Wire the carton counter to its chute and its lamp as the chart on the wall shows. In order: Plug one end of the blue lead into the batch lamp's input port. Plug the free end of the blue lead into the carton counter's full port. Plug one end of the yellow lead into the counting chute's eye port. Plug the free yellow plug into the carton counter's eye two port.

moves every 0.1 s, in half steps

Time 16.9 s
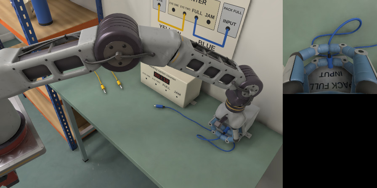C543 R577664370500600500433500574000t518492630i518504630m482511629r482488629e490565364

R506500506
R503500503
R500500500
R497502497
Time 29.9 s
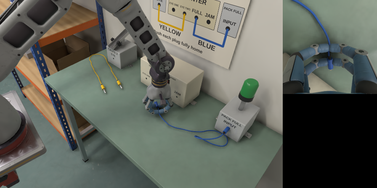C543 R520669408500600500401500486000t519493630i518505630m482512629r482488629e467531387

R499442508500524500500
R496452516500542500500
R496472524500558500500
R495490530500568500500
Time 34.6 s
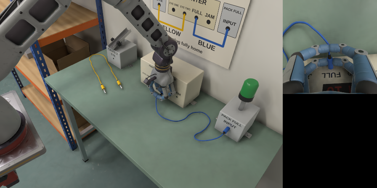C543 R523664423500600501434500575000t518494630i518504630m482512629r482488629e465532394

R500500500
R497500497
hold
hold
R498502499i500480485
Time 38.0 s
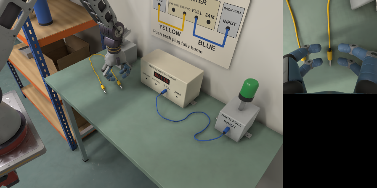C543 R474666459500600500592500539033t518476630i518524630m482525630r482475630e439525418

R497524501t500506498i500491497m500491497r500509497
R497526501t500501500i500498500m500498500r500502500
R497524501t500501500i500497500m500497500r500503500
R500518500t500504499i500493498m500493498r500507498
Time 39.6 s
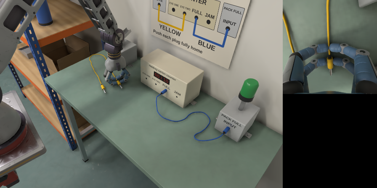C543 R473673459500600500592500539000t518491631i518507631m482514630r482486631e442529421

Rt500502499i500499499
Rt500506496i500490494m500491496r500509496
Rt500511491i500482487m500483490r500517490
Rt500515489i500477482m500478486r500522486
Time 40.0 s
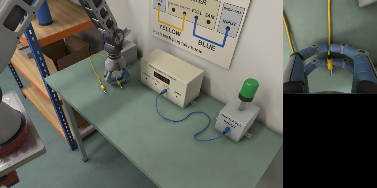C543 R473673459500600500592500539000t518492631i518506631m482512630r482488630e442530421

Ri500478483
hold
hold
R500496500
R500488500
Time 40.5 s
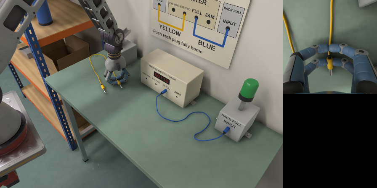C543 R473673459500600500592500539000t518493630i518505630m482511629r482488629e442529421

R500470500500498500500i500478484
R497454501500492500500
R493444506500476500500
R488446510500458500500
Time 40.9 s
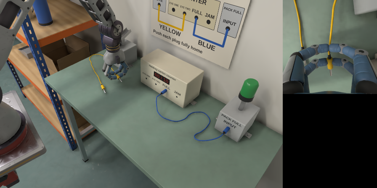C543 R472663460501600500586499550000t518493630i518505630m482511629r482488629e438524418

R479460516500444500500
R473478520499434502500
R468492524497430501500
R467498526500430500500
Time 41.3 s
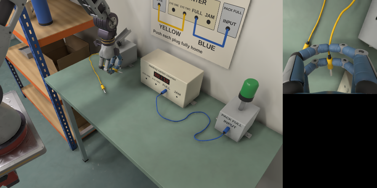C543 R466658464500600500553500585000t518493630i518505630m482511629r482488629e433520418

R464500527500430500500
R465500526500432500500
R464500527500430500500
R465500526502430501500
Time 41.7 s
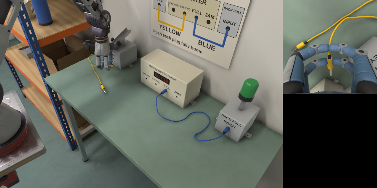C543 R460658469501600500510500599000t518493630i518505630m482511629r482488629e429521421

R465502526501430503500
R465502526500430500500
R470508523500430500500
R474512518500432500500
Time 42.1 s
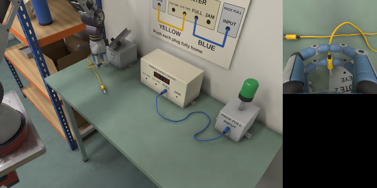C543 R452659475500600500454500589000t518493630i518505630m482511629r482488629e425521424

R483520513500442500500
R488520509500454500500
R495516502500472500500
R498510499500486500500
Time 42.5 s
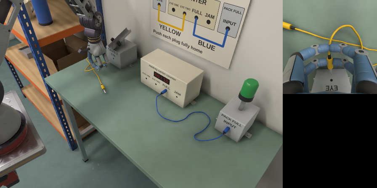C543 R450663476500600500430500572000t518493630i518505630m482511629r482488629e424524427

hold
hold
hold
hold
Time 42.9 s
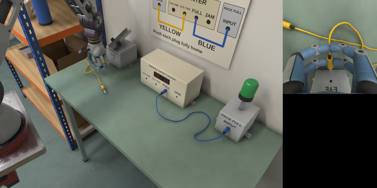C543 R450663476500600500429500571000t518494630i518504630m482511629r482488629e424524427

hold
R505500508500502500500
R510500514500506500500
R515502518
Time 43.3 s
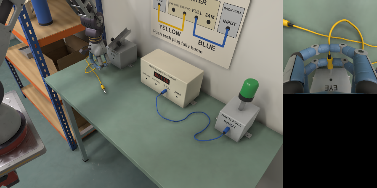C543 R451664478500600500431500572000t518494630i518504630m482511629r482488629e425525428

R515500516500504500500
R514500514
R510500512
R509502510
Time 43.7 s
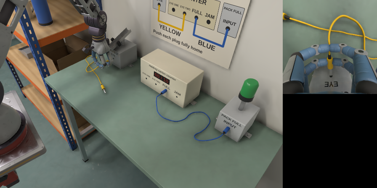C543 R454664481500600500432500573000t518494630i518504630m482511629r482488629e426527429

R508500507
R508498507
R507498509
R507500509
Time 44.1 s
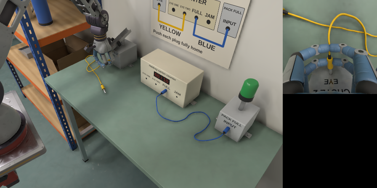C543 R456663483500600500432500573000t518494630i518504630m482511629r482488629e427528430

R506500507
hold
hold
hold
R505500504
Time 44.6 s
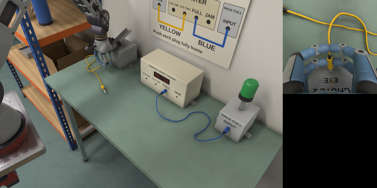C543 R457663483500600500432500573000t518494630i518504630m482511629r482488629e427529430

R508498507
R511498510
R510500512
R512500513
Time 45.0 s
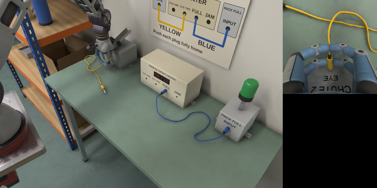C543 R458664485500600500432500573000t518494630i518504630m482511629r482488629e428530431

R512498513
R514498514
R515498516
R516498514
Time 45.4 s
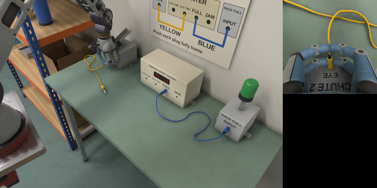C543 R460664487500600500432500573000t518494630i518504630m482511629r482488629e429531431

R514498514
R511498510
hold
hold
R506498507
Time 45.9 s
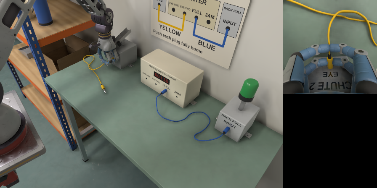C543 R460664487500600500432500573000t518494630i518504630m482511629r482488629e429532432

R503498503
R500500500
R499500497
hold
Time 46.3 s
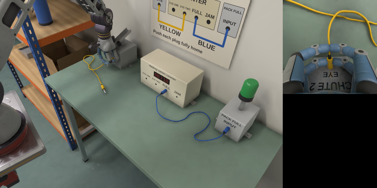C543 R460664487501600500432500573000t518494630i518504630m482511629r482488629e429531431

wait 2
R500498500t500509494i500485489m500484491r500516491
R500494500t500499498i500499496m500494497r500506497
R500486500t500490502i500512500m500505501r500495501
R501470498500504500500t500485502i500518500m500510500r500490500
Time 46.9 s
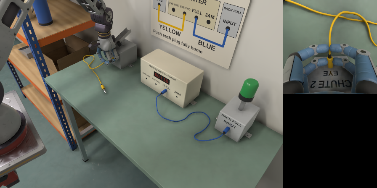C543 R460662487500600500432500574006t518488630i518510630m482514630r482486630e429531431

R499456496502510501500t500482502i500522500m500514500r500486500
R498458489500524500500t500489501i500514500r500489500
R497472480500542500500i500506500m500505500r500495500
R497486467500556500500t500499500m500501500
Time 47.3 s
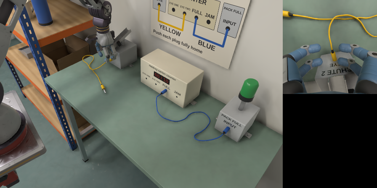C543 R460655484500600500446500584036t518474632i518526630m482526630r482475630e427525427

R495494456500566500500t500501499i500499500
R491500448500570500500
R493500444500570500500
R497500439499572502500
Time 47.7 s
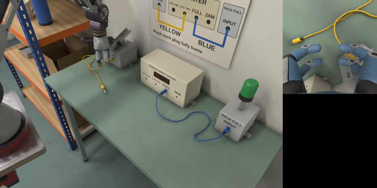C543 R458654474501600500493500600035t518475631i518526630m482527630r482475630e426519421

R497500439499572502500m500498500
R492500442500572500500
R492500442500570500500
R493502444500570500500
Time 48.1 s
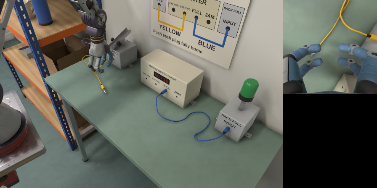C543 R457654460501600501550499587035t518475631i518525630m482525630r482475630e426515415

R493504449500570500500
R494516457497570501500
R497530467497568501500
R499544480500554500500
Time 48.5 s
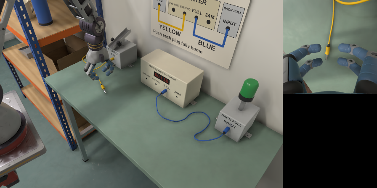C543 R456659452500600500586500552035t518475631i518525630m482525630r482475630e428514413

R497548490500540500500
R499538497500522500500
R500520500500508500500
R500506500
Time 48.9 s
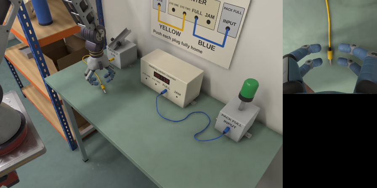C543 R456665451500600500592500539035t518475631i518525630m482525630r482475630e431518417

hold
hold
R497510501t500501500i500499500m500499500r500501500
R497518501t500504500i500496500m500496500r500504500
R497524501t500503498i500495498m500495498r500505498
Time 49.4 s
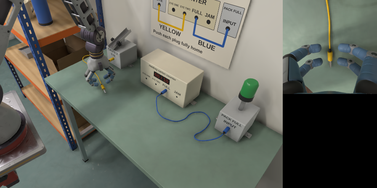C543 R455667451500600500592500539032t518476631i518524630m482524630r482476630e431519418

R497526501t500500499i500500501m500499501r500501501
R497524501t500501501i500499501m500499501r500502501
R497518501t500502500i500495499m500495499r500505499
R500510500t500500501i500499500m500499500r500501500
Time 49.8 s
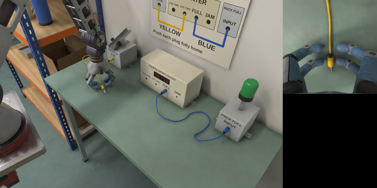C543 R455672451500600500592500539027t518478631i518521630m482521630r482479630e433523421

R500506500t500502500i500497500m500497500r500503500
R500504500t500504500i500496501m500496501r500504501
hold
Rt500504500i500495500m500495500r500505500
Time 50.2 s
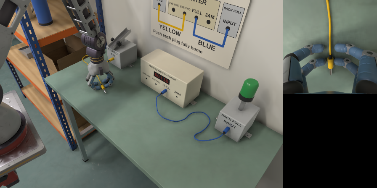C543 R455673451500600500592500539019t518482630i518517630m482516631r482483631e433523421

Rt500504500i500495500m500495500r500505500
Ri500495500m500495500r500505500
Rt500504500i500495500m500499500r500501500
Rt500504500i500495500m500500499r500500499
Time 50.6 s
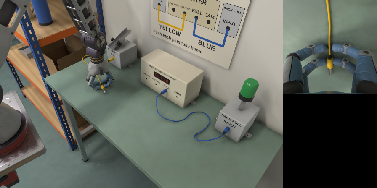C543 R455673451500600500592500539011t518485630i518512630m482513631r482486631e433523421

Rt500504500i500495500
R500502500t500504500i500495500
Rt500504500i500495500
Rt500504500i500495500
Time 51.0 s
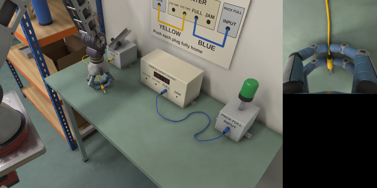C543 R455673451500600500592500539001t518490631i518507631m482514630r482486631e433523421

Rt500504500i500495500
Rt500501499i500498499m500498500r500502500
Rt500507495i500489493m500490495r500511495
Rt500512491i500481486m500482489r500518489
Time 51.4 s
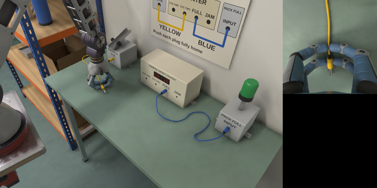C543 R455673451500600500592500539000t518491631i518506631m482513630r482487630e433523421

Rt500515489i500478483m500479486r500522486
hold
Ri500479484
R500494500
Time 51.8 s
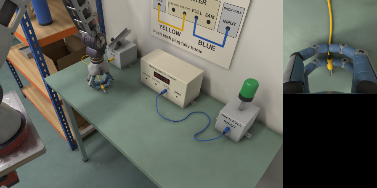C543 R455673451500600500592500539000t518493630i518505630m482511629r482488629e433524421

R500486500
R501468498500496500500m500480487
R506452496500490500500
R516442491500474500500
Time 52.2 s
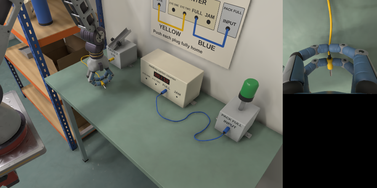C543 R455667451500600500590500543000t518493630i518505630m482511629r482488629e431519418

R529448485500458500500
R545464476500442500500
R557480467500434500500
R566492460500430500500
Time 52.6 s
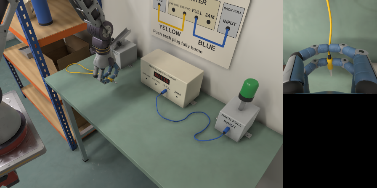C543 R466658445500600500562500578000t518493630i518505630m482511629r482488629e433514410

R570498460500430500500
R573502458500430500500
R573500458500430500500
R573500458501430498500
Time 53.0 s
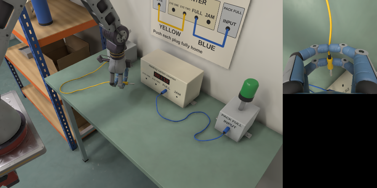C543 R481658436500600501516499599000t518493630i518505630m482511629r482488629e441516404

R575500459499430497500
R573502458498430499500
R570502460500430500500
R562508465500430500500
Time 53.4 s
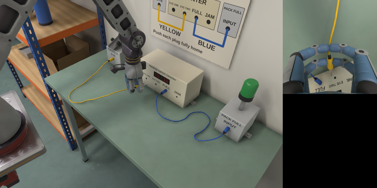C543 R495658428500600501471499596000t518493630i518505630m482511629r482488629e449519398

R551514470501432498500
R535520481501440498500
R521520489500454500500
R508516495498472499500
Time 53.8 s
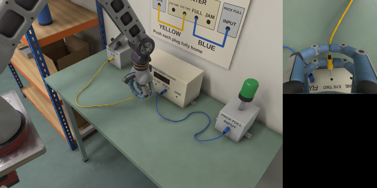C543 R503663423499600500432499573000t518493630i518505630m482511629r482488629e455523396

R503508497
hold
R499502502500500500500
hold
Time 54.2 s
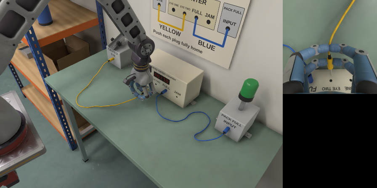C543 R503663423500600500430500571000t518493630i518505630m482511629r482488629e456523396

R500500500
hold
R502500501
R504500506500502500500
R509502512500504500500
R512504515500506500500
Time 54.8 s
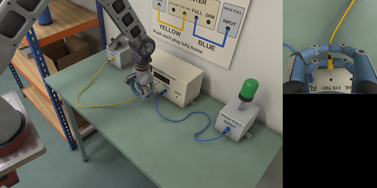C543 R504663424500600500431500572000t518493630i518505630m482511629r482488629e456524397

R513504516500506500500
R512500513
R509500510
R508500507
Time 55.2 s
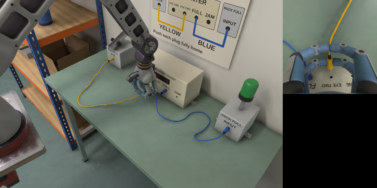C543 R507664427500600500433500574000t518493630i518505630m482511629r482488629e457526398

R508500507
R508498507
R507498509
R508498507
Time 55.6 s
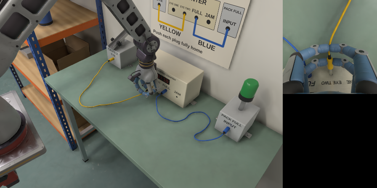C543 R508664429500600500433500574000t518493630i518505630m482511629r482488629e458527399

R506498507
hold
hold
R502500501
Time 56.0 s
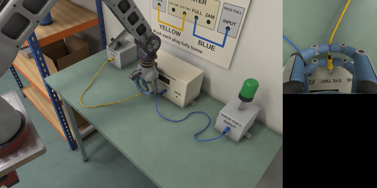C543 R509663430500600500433500574000t518493630i518505630m482511629r482488629e458527399

R505500504
R508500507
R511498510
R512498513
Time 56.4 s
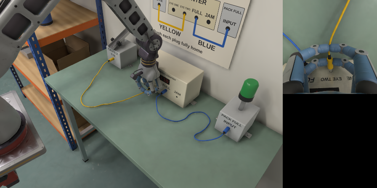C543 R511663431500600500433500574000t518493630i518505630m482511629r482488629e459528400

R510500512
R511500510
R514498514
R515498516
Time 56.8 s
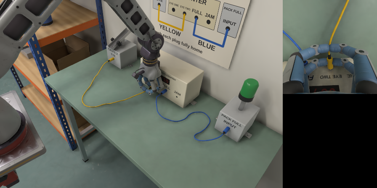C543 R512664432500600500433500574000t518493630i518505630m482511629r482488629e459529401

R515498516
R514498514
R511498510
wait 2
R507498505
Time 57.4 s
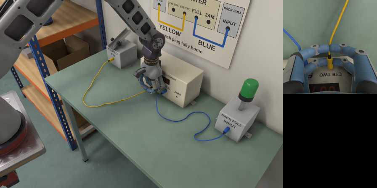C543 R513664434500600500433500574000t518493630i518505630m482511629r482488629e460530401

R504498501
R500500500
R499500497
R497500497
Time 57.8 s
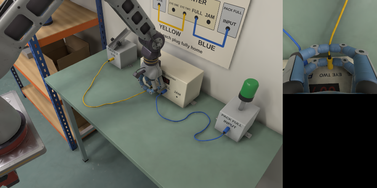C543 R513664434500600500433500574000t518493630i518505630m482511629r482488629e460530401

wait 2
R498500499t500511492i500481486m500482489r500518488
R500500500t500506496i500490493m500488495r500512494
Rt500496500i500505499m500499500r500501500
R500498500t500489501i500513500m500506501r500494501
Rt500484501i500518500m500511500r500490500
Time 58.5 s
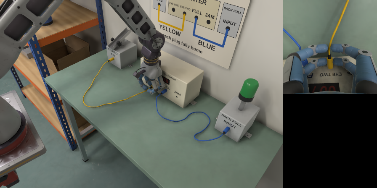C543 R513663433500600500433500574005t518489630i518510630m482513630r482486630e460530401

Rt500484501i500519500m500515500r500486500
Rt500492500i500510500m500510500r500490500
Rm500504500r500496500
hold
hold
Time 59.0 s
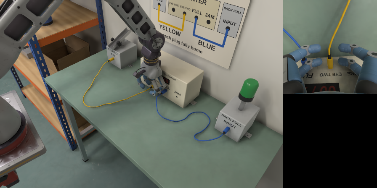C543 R513663433500600500433500574035t518474631i518526630m482526630r482474630e460530401

hold
hold
R498494499
R499488497t500498500i500502500m500502500r500498500
R496476494t500495500i500505500m500505500r500495500
